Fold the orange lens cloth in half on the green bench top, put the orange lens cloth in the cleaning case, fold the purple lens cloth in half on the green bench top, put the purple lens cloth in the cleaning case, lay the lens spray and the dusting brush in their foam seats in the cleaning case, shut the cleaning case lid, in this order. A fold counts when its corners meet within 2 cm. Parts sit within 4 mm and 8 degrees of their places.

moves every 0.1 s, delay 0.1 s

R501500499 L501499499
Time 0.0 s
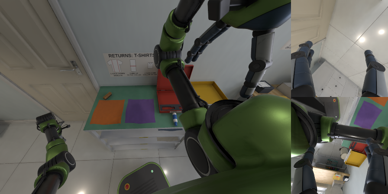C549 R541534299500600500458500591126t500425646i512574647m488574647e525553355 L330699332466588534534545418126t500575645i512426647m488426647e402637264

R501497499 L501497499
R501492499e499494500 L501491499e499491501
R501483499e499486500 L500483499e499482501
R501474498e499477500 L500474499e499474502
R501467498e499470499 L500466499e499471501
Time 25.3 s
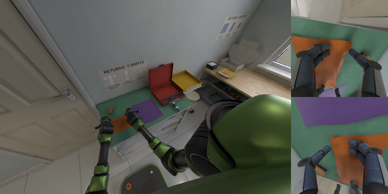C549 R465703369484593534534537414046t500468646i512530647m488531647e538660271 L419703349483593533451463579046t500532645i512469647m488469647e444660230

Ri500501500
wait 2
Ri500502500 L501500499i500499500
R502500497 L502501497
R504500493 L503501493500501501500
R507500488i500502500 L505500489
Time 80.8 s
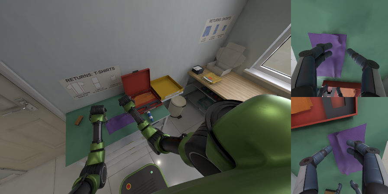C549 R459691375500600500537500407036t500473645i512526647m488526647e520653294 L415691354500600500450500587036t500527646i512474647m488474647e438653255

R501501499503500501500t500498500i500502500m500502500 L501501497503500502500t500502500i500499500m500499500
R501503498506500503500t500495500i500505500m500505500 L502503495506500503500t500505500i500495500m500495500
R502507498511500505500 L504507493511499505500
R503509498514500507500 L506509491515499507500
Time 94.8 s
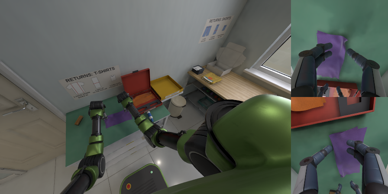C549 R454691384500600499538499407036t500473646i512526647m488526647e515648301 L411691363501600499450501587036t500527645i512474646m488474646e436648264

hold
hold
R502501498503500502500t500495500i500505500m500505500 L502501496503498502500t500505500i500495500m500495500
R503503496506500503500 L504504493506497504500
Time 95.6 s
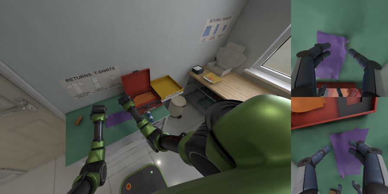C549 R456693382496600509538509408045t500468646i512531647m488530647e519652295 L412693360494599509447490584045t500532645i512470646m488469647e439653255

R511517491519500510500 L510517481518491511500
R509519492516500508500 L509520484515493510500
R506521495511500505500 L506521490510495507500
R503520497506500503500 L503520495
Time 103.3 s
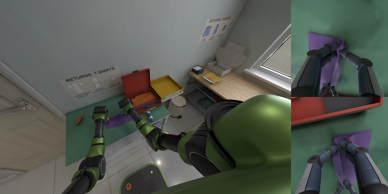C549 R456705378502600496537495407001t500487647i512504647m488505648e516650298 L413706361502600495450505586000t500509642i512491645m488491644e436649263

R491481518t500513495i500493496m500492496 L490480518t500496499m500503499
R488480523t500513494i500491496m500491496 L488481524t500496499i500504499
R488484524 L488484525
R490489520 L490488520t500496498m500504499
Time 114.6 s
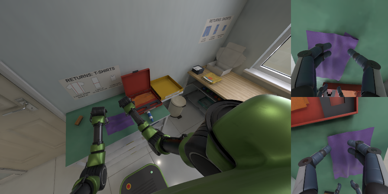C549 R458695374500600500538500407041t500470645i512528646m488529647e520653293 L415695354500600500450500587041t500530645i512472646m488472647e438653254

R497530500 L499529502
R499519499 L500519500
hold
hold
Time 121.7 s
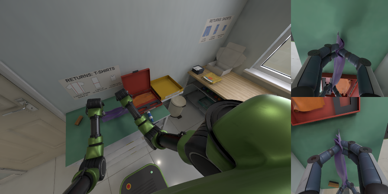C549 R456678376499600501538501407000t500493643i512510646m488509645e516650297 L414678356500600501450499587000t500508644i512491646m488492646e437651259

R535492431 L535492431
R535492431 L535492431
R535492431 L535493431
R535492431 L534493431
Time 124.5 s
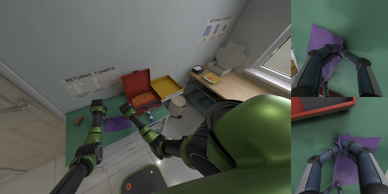C549 R458705369500600500538500407000t500493643i512510646m488509645e523655288 L412704359514595472452531582000t500507644i512492646m488492646e432639276

hold
hold
R500501501499500499500t500504498i500494497m500495498 L500498500t500494498m500506498
R499501502497500498500t500499501i500499499m500499500 L499497501t500500499i500501499m500501499
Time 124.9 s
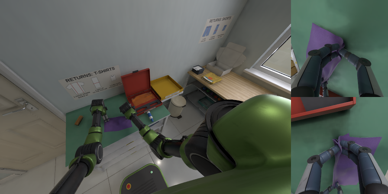C549 R458705369500600500538500407000t500492643i512510646m488509645e523655288 L412704360514595472452531582000t500507644i512492646m488492646e432639276

R499502503t500494502i500503500m500504501 L499496502t500506501i500495500m500496500
R498502504t500491502i500506500m500507501 L498497503t500508502i500494501m500495501
R499502503t500489502i500508501m500509501 L498497503t500511502i500491501m500491501
R499501503t500494501i500505500m500505500 L499497502t500507502i500494501m500494501
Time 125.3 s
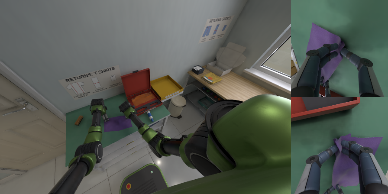C549 R458706370501600497538497407010t500486645i512513646m488513646e521654290 L412704361514595472452531582008t500513645i512488646m488488646e432638277

R499500502t500495501i500508501m500507501 L499497502t500506500i500494500m500493500
R499500503t500496500i500509501m500507500 L499497502m500496500
R498500503t500494500i500510501m500509500 L499497503t500505500i500495500m500495500
R498500503t500494500i500509501m500508500 L498497503
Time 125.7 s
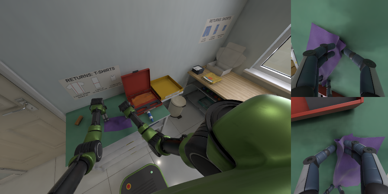C549 R457706371501600497538497407023t500480645i512520646m488520646e520654291 L411703362514595472452531582022t500520645i512481646m488481647e431637278

R498500503t500495500i500510500m500509500 L499497503t500504500i500496500m500496500
R499500502t500494500i500511500m500508500 L499497502
R499500502t500493500i500510500m500508500 L499495501502500501500
R499500502t500491500i500510500m500508500 L500493500504500502500
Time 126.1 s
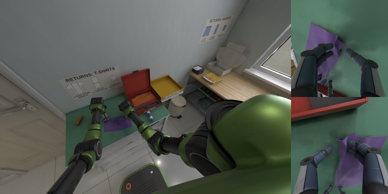C549 R457706373502600497538497407038t500474645i512529646m488529646e520653292 L411702363514595472452531582030t500524646i512477647m488477647e431636279

R499500503t500492500 L500492499506500503500
R499500503t500492500i500506500m500503500 L501492498507500503500
R498500503m500498500 L501491499507500503500
R498499503i500501501m500497501 L501490498507500503500t500502500i500497500m500498500
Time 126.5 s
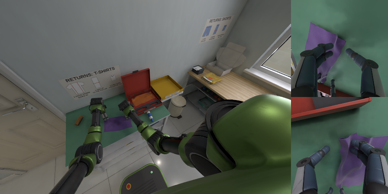C549 R456706374501600497538497407053t500466645i512536646m488535646e519653293 L411700363511597478451524584031t500525645i512477647m488476647e432639276

R498494502t500498501i500499501m500496501 L503488493508500504500
R499487501501500501500t500502501 L506486487509500505500t500502500
R500480500502500501500t500504500i500489500m500495500 L510483479511500506500
R502475498503500501500t500505500m500494500 L513481474511500506500
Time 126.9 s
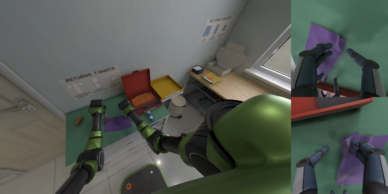C549 R456704374501600497538497407052t500465646i512536647m488531647e519652294 L412697361507599487450515585035t500527646i512474647m488475647e434644270

R506472495t500505500i500495500 L514482473511500505500
R510471492t500505500i500496500 L512485477509500505500
R511473491501500501500t500501500i500499500 L508491485
R511478491t500504499i500495499m500496499
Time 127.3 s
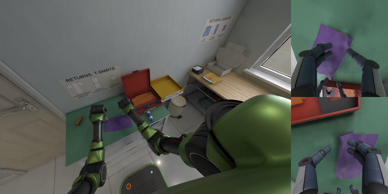C549 R457695373500600500538500407040t500470646i512528647m488526647e520653293 L415691354501600499450501586036t500527646i512474647m488474647e438652257

R507486493t500502500i500498500m500500499
R504492496t500504499i500497499m500498499
Rt500501500i500501500m500502500 L500499499
Ri500501500
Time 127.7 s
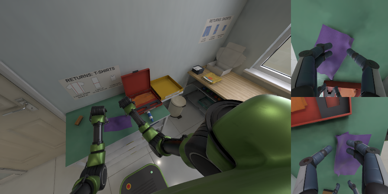C549 R459691371500600500538501407035t500473645i512525646m488524646e522654291 L416691353500600500450500586036t500527646i512474647m488474647e439653254

hold
hold
R501501496497500498500t500495500i500505500m500505500
R502504492494500497500
R503507487489500494500
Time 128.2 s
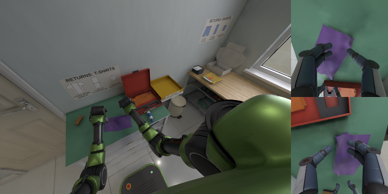C549 R460691371500600499538499407040t500471645i512528646m488528646e521654291 L416691353500600500450500586036t500527646i512474647m488474647e439653254

R505509482486500493500
R506511478482500491500
R507514476480500490500
R506517477481500490500
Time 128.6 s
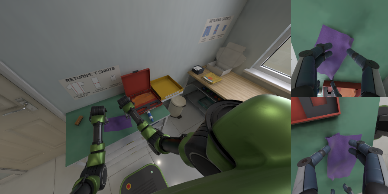C549 R461694366507599486537485408045t500468645i512531646m488530646e519653293 L416691353500600500450500586036t500527646i512474647m488474647e439653254

R505519481484500492500
R503521487490500495500
R502519493
R501514497498500499500
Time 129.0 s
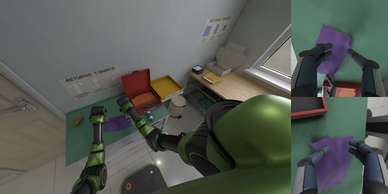C549 R463701359516593467535464414045t500468645i512531646m488530646e516650297 L416691353500600500450500586036t500527646i512474647m488474647e439653254

R501507498
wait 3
R501501499t500499501
R500502500
R498502504
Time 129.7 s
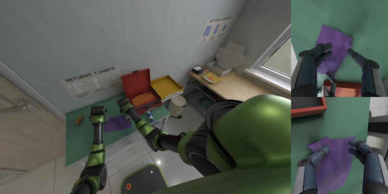C549 R463703359516593466534463414045t500469645i512531646m488530646e516650297 L416691353500600500450500586036t500527646i512474647m488474647e439653254

R495502510t500498501
R491502517
R488501523t500495501
R486501527t500493501
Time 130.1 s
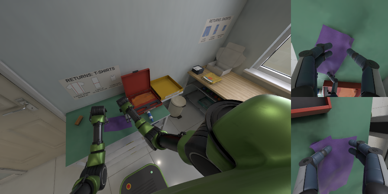C549 R461703362516593466534463414041t500472645i512531646m488530646e514649299 L415691353500600500450500586036t500527646i512474647m488474647e438653254

R485500528t500492501
R485500529t500490501
R485500529t500489501
R487500526t500488501
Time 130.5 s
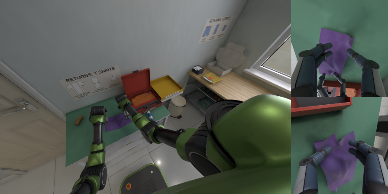C549 R457703370517592466535462414041t500473645i512531646m488530646e509643307 L415691353500600500450500586036t500527646i512474647m488474647e439653254

R489500522
R493501515t500488501
R496499508t500488502
R499492504t500488502
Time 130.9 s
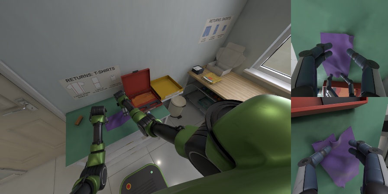C549 R453703377517592466534462414043t500471645i512531646m488530646e504636314 L416691353500600500450500586036t500527646i512474647m488474647e439653254

R500483501502500501500t500497502i500496500m500496500
R504476498508500504500t500504500i500495500
R507472495515500508500t500506499
R511473491521500511500t500507499
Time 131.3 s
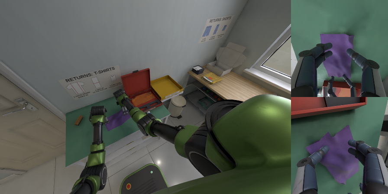C549 R453700378516593468535464413045t500466646i512528646m488528646e505637313 L416691353500600500450500586036t500527646i512474647m488474647e439653254

R513477490523500512500i500498500m500498500
R512483491521500510500i500500501m500499500
R509488494517501508500t500503499i500497500m500498500
R505493497511501505500t500501500i500501500m500500501
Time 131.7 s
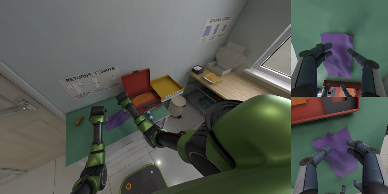C549 R456692376504599491538490408036t500472646i512526646m488526646e515649299 L416691353500600500450500586036t500527646i512474647m488474647e439653254

R503496498
Ri500501500m500501500
Rt500499500
hold
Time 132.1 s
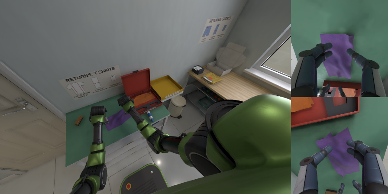C549 R457691376500600500537500407036t500473645i512526647m488526647e519652294 L416691353500600500450500586036t500527646i512474647m488474647e439653254

hold
R501502499503500502500t500502500i500498500m500498500 L503502496504500502500t500499500i500501500m500501500
R502506499508500504500t500506499i500496499m500496499 L505506492508500504500
R504513498514500507500t500502500i500499500m500499500 L508513487514500507500
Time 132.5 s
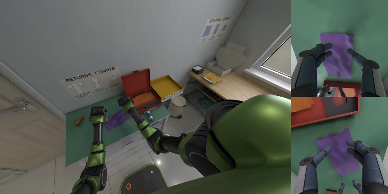C549 R457691376499600501537502407035t500474645i512525647m488525646e519652294 L416691352499600501450498586035t500527646i512474647m488475647e439653253

R506517497519500509500t500499500 L511517482519500509500
R507521496521500511500 L512522480521500511500
R507524496521500511500 L512525481521501510500
R505526497515499508500 L508526486515501508500
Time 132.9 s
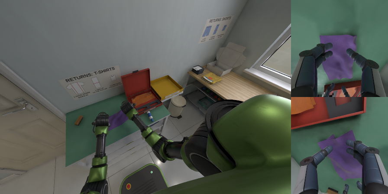C549 R459697376490597521536523409033t500474645i512524646m488525646e526657285 L419697348490597521451477584034t500526645i512475647m488475647e442658239

R503525498 L505525492
R501518500 L502517497
hold
L500503499
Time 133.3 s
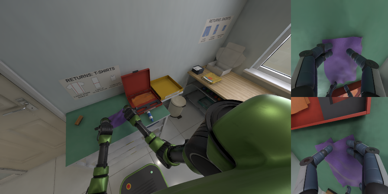C549 R459704376485594530535534413034t500474645i512524646m488525646e531659279 L420704346485594530453466581034t500526645i512475646m488475647e444660229

hold
Lm500499500
hold
Ri500502500
Ri500502500 Li500499501m500498500
R502500497i500502501 L501501498
R504500492 L503501494
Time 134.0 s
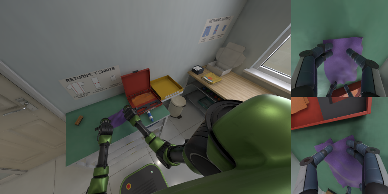C549 R459704376485594530535534413034t500474645i512524646m488525646e531659279 L420704346485594530453466581033t500526645i512476646m488476646e444660229

R508500486 L506501488i500498501m500498500
R511500479 L509501483
R514499475i500504502m500501501 L511500478
R515499472 L513500477i500495501
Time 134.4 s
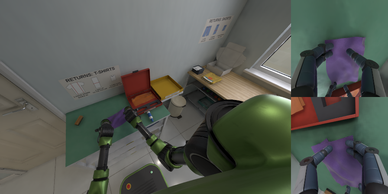C549 R462704372485594530535534413033t500474645i512523646m488524646e534660276 L422704342485594531453466581032t500526645i512477646m488476646e444661225

R515500472i500505501 L513500476m500497501
R514500472i500505501 L512500477
R513500475 L511500479i500495501
R512500478i500506501m500501500 L510501481
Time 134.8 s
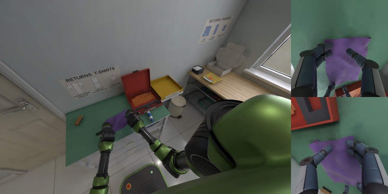C549 R466704363485594531535534413033t500474645i512524647m488524647e540661269 L425704336485594531453466581033t500526645i512476646m488475646e444661219

R509501484497500498500 L507501487497500498500
R505503492490500495500 L504503493490500495500
R501504498483501492500i500506501 L501504499483499491500i500495502
R499505503479500489500 L499505503479500489500
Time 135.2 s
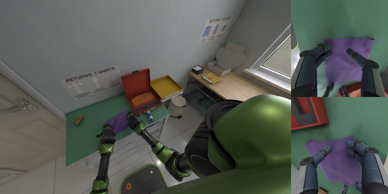C548 R468704359487596526536529411033t500474645i512524647m488524647e543661267 L427704332487596526452471583033t500526645i512476646m488475646e444661216

R498505503479500489500i500507501 L498506503479500489500
R499505502482500491500i500508501m500502500 L499505502482500491500i500494502
R500504500487500494500 L500505500487500493500
Li500493502
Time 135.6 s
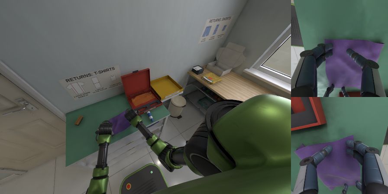C549 R468706359498600504537505407033t500474645i512524646m488524646e534660275 L427706332497600505450494586033t500526645i512476646m488476646e444660228

R501502498497500498500i500508502m500503501
R501501498 L501502498m500496501
Rt500501500i500502501m500500501 Lt500498499i500500501m500501500
Rt500506498i500496499m500496499 Lt500493498i500504499m500504499
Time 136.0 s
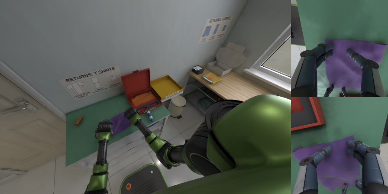C549 R468706359500600500537500407035t500473645i512526646m488525646e532659278 L427706332500600500450500587033t500526645i512477646m488476646e443660231

Rt500510497i500493498m500493498 Lt500489497i500507498m500507498
Rt500511497i500492498m500492498 Lt500490497i500507498m500507498
R500501500i500493499 Li500507499m500507499
Rt500505499i500494499m500495499 Lt500495499i500507499m500505499
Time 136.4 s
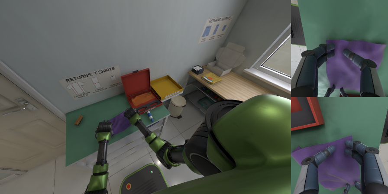C549 R468706359500600500537500407020t500483643i512521645m488518645e532659279 L427706332500600500450500587017t500516643i512481645m488482645e443660231

Rt500504500i500494500m500496500 Lm500504500
Rm500496500 Lt500496500i500506499m500503500
Rt500503500i500495500m500496500 Lt500497500i500505499m500503500
Rt500503500i500494499m500496500 Lt500497499i500505499m500503499
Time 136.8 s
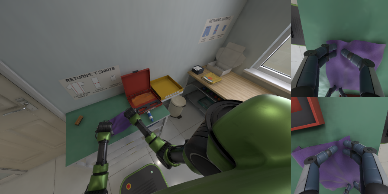C549 R468706359500600500537500407011t500487642i512517645m488514645e532659278 L427706332500600500450500586009t500512642i512487645m488486644e443660231

Rt500504499i500493498m500496499 Lt500497499m500504499
Ri500494499 Lt500497500i500503500
Rt500503499i500495499m500497499 Lm500502500
Lt500497500i500502500m500502500
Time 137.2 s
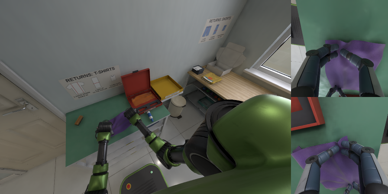C549 R468706359500600500537500407003t500491641i512512644m488510644e532659278 L427706332500600500450500586002t500510642i512490644m488490644e443660231

Rt500502500i500497500m500498500 Li500503499m500502500
Ri500497500m500498500 Lt500497499i500504499m500503500
Rt500502500 L500501499
Rt500502500i500497499m500498500 Lt500497500
Rt500502500i500496499m500498500 Lm500503499
Rt500502500 Lt500497499i500503499
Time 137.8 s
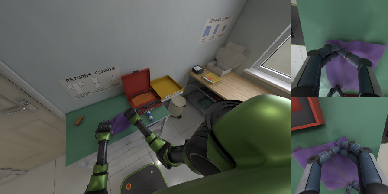C549 R468706359500600500537500407000t500493642i512510644m488507644e532659278 L427706332500600500450500587000t500507642i512492644m488491644e443660231

R500501500t500503500m500498500 Lt500497499m500504499
Ri500496499 Li500504499
R500497500t500503499i500495499m500498500 L501497499t500497499
R500490499t500503499 L501490500
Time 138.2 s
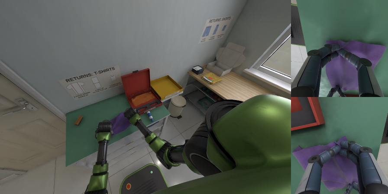C549 R468706359500600500537500407000t500494642i512510645m488506644e532659279 L427706332500600500450500587000t500507642i512493644m488491644e443660231

R500482499i500494499m500497500 L501483500
R500477499t500503499m500497499 L500477500t500497499i500504499m500503499
R501479499t500504499 L500479499
R501486499i500495498m500497499 L500485499
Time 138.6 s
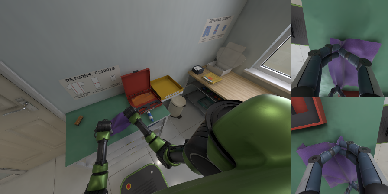C549 R468701359500600500537500407000t500495642i512507645m488504644e532659278 L427701332500600500450500586000t500506642i512494644m488493644e443660231

Lt500496499
Rt500505498m500497499
hold
Ri500494498 Lm500503499
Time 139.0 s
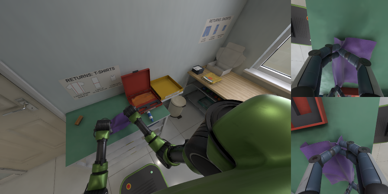C549 R468699359500600500537500407000t500495643i512507645m488504644e531659279 L427699332500600500450500586000t500506643i512494645m488493644e443660232

Rm500496499 Lt500496498i500505498
R500499499
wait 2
R500494499 L500495499
R501486498t500505498 L500487499
R501473496 L500474499
